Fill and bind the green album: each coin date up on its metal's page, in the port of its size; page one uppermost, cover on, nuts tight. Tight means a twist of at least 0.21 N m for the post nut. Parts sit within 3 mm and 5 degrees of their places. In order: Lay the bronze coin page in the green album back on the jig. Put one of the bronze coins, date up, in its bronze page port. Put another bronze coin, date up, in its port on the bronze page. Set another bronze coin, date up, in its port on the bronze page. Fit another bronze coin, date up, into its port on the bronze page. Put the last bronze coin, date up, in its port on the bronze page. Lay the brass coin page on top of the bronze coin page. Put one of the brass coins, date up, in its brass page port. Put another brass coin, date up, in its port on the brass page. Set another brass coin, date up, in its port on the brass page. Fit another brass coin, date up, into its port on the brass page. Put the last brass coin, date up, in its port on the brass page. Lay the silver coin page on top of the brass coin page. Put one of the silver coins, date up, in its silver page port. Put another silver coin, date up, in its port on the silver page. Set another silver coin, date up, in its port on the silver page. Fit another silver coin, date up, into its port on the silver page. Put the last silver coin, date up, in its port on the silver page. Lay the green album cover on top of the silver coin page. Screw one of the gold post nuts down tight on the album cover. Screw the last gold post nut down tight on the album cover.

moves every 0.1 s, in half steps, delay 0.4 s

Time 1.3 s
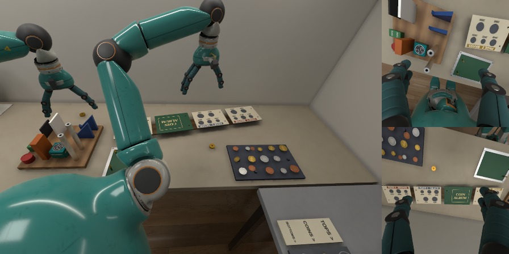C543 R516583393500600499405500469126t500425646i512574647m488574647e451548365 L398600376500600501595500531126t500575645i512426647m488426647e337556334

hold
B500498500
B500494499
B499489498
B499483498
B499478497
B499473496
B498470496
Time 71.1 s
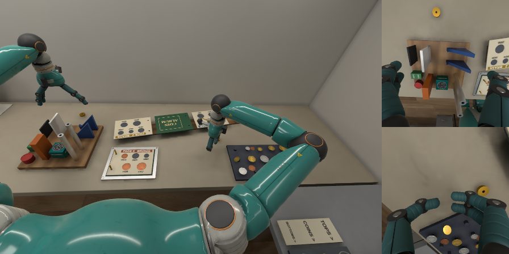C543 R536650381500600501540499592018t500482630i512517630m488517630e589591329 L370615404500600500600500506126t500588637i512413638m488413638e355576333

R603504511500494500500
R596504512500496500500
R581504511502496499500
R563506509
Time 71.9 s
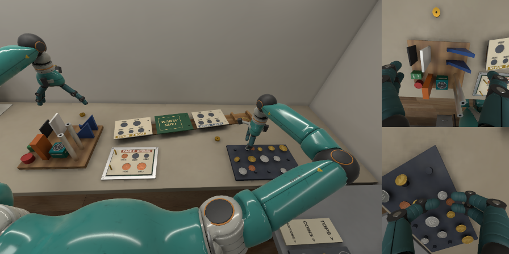C543 R579651386500600501533499594018t500482630i512517630m488517630e597589314 L370615404500600500600500506126t500588637i512413638m488413638e355576333

R500500500
hold
hold
R500508497
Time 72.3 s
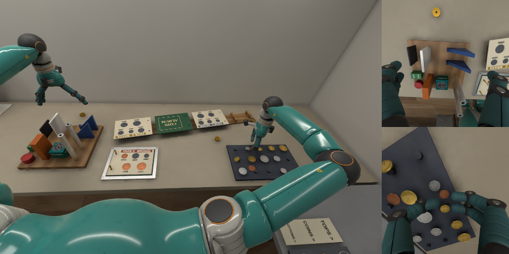C543 R585653387500600501533499594018t500482630i512517630m488517630e597589313 L370615404500600500600500506126t500588637i512413638m488413638e355576333

R499518496
R500524497
R500524497
R500520497
R500514500
R500508500
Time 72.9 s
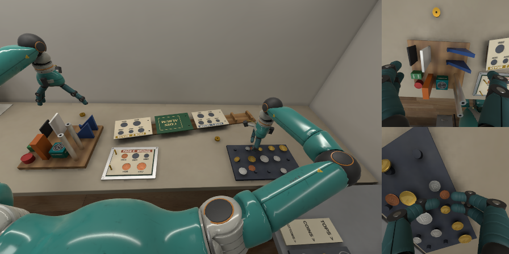C543 R585655386501600501533499594018t500482630i512517630m488517630e597589313 L370615404500600500600500506126t500588637i512413638m488413638e355576333

hold
hold
hold
R501502502
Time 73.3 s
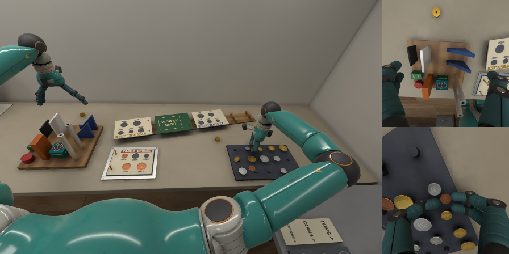C543 R585659386501600501533499594018t500482630i512517630m488517630e597590313 L370615404500600500600500506126t500588637i512413638m488413638e355576333

hold
R500504500
R500506500
R500506500
R500504500
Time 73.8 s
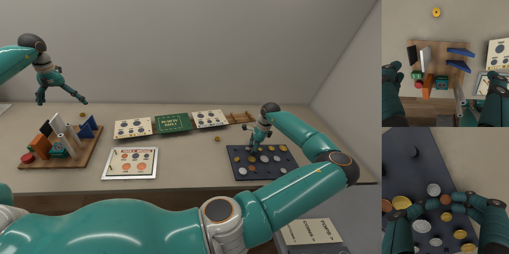C543 R585660386501600501533499594018t500482630i512517630m488517630e597590313 L370615404500600500600500506126t500588637i512413638m488413638e355576333

R500504500
hold
hold
R500504500t500504500i500495500m500495500
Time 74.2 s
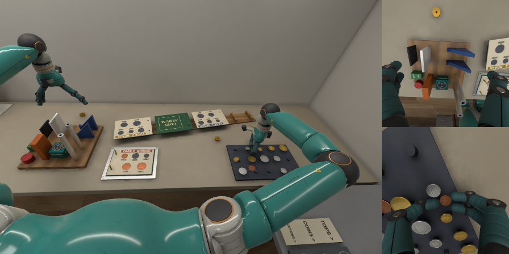C543 R585661386501600501533499594018t500482629i512517630m488517630e597591313 L370615403500600500600500506126t500588637i512413638m488413638e355576333

hold
hold
Rt500499500i500500501m500500501
Rt500501499i500499499m500499499
Rt500503498i500497498m500497498
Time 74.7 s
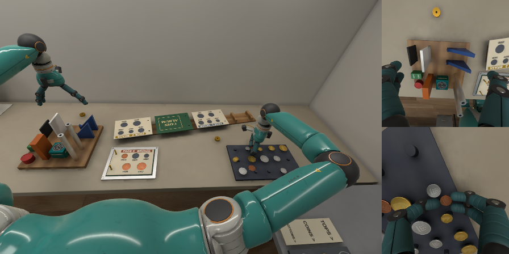C543 R585661386501600501533499594015t500483629i512516630m488515630e598591313 L370615403500600500600500506126t500588637i512413638m488413638e355576333

Rt500504498
R500498500
R500488500m500496499
R500470500
R497448500
R475448495
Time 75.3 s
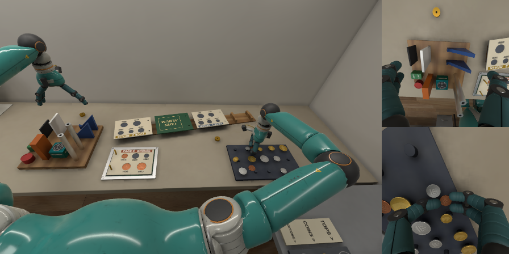C543 R585661386501600501533499594014t500484629i512514630m488515630e598591313 L370615404500600500600500506126t500588637i512413638m488413638e355576333

R437464491
R407482488
R395492486
R393498484
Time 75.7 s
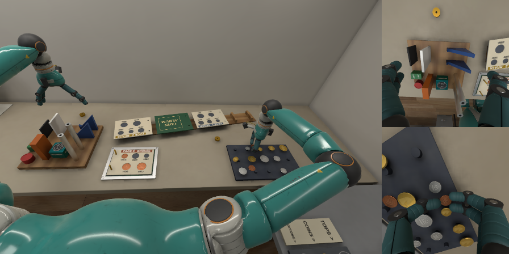C543 R585655386501600501533499594013t500484629i512514630m488514631e597589312 L370615404500600500600500506126t500588637i512413638m488413638e355576333

R393500487
R393500487e478506545
R393500487e475506548
R395500486e469508553
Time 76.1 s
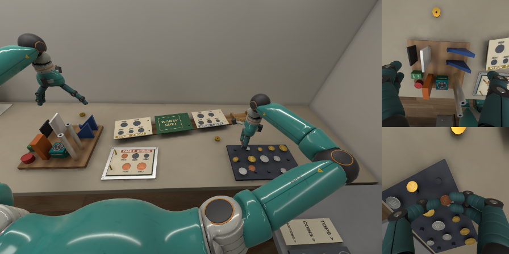C543 R568649384501600501533499594013t500484629i512514630m488514631e596589315 L370615404500600500600500506126t500588637i512413638m488413638e355576333

R395500486
R395500486
R393500484
R393500484498500501500
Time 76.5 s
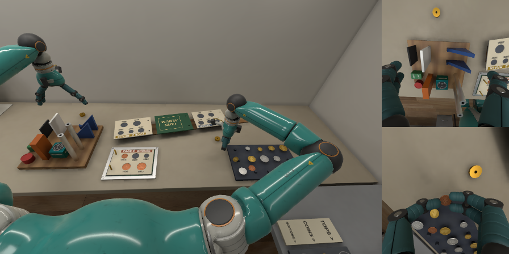C543 R545649381501600501533499594013t500484629i512514630m488514631e592591324 L370615404500600500600500506126t500588637i512413638m488413638e355575333

R395500486e440508562
R396500487e429506562
R395500486e422506560
R393500487e418504555
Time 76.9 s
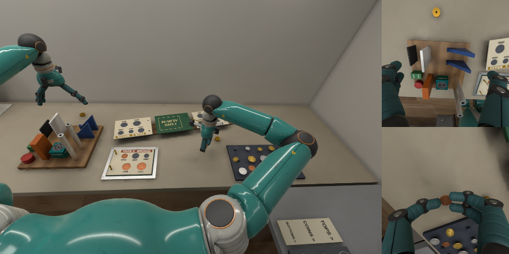C543 R522649378501600501533499594013t500484629i512514630m488514631e584594336 L370615404500600500600500506126t500588637i512413638m488413638e355575333

R395502486
R395500486
R393502484
R398504486
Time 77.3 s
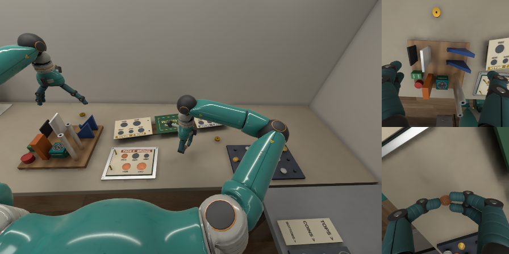C543 R499649375501600500533499594013t500484629i512514630m488514631e569595350 L370615404500600500600500506126t500588637i512413638m488413638e355575333

R404512488
R423522490
R449534494
R475538495
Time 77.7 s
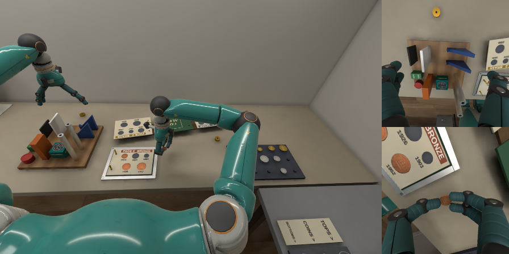C543 R476650372501600500533500594013t500484629i512514630m488514631e549597360 L370615404500600500600500506126t500588637i512413638m488413638e355575333

R493532498
R498518501
R500508500
hold
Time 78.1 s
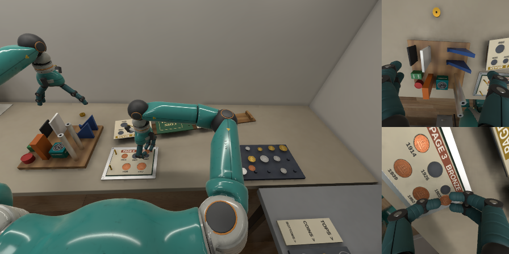C543 R460654370501600500533500594013t500484629i512514630m488514631e534600364 L370615404500600500600500506126t500588637i512413638m488413638e355575333

hold
hold
Ri500497499m500496497
hold
